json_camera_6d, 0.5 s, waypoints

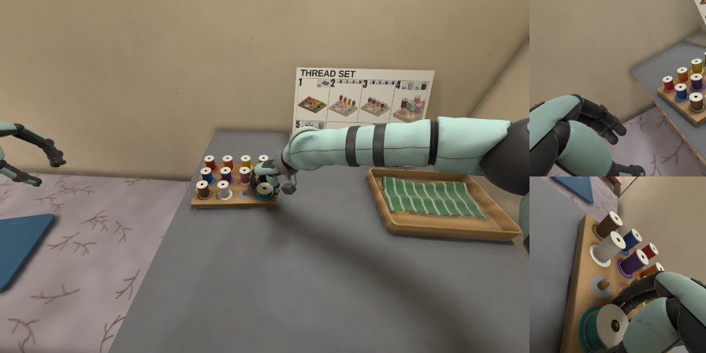R -1 36 565, -1 70 72, -85 -38 36, 54, tips 13 6 104, 18 72 105, 3 72 105. L -366 -12 337, 33 68 65, 3 68 -73, 36, tips 13 -15 104, 18 -64 105, 3 -64 105. Base. Head 0 28. Camera 455, 0 -73 -69
{"right": {"position": [-0.001, 0.036, 0.565], "rotation": [-0.528, 0.609, -0.592, -0.849, -0.383, 0.364], "gripper": 0.054, "thumb": [0.013, 0.006, 0.104], "index": [0.018, 0.072, 0.105], "middle": [0.003, 0.072, 0.105]}, "left": {"position": [-0.366, -0.012, 0.337], "rotation": [0.944, -0.261, -0.201, 0.033, 0.681, -0.732], "gripper": 0.036, "thumb": [0.013, -0.015, 0.104], "index": [0.018, -0.064, 0.105], "middle": [0.003, -0.064, 0.105]}, "base": [0.000, 0.000, 0.000], "head": [0.000, 0.489]}

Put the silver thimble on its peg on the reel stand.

{"right": {"position": [0.003, 0.002, 0.533], "rotation": [-0.547, 0.596, -0.588, -0.837, -0.396, 0.377], "gripper": 0.054, "thumb": [0.013, 0.005, 0.104], "index": [0.018, 0.072, 0.105], "middle": [0.004, 0.072, 0.105]}, "left": {"position": [-0.366, -0.012, 0.337], "rotation": [0.944, -0.261, -0.201, 0.033, 0.682, -0.731], "gripper": 0.037, "thumb": [0.013, -0.016, 0.105], "index": [0.018, -0.064, 0.105], "middle": [0.003, -0.064, 0.105]}, "base": [0.000, 0.000, 0.000], "head": [0.000, 0.489]}
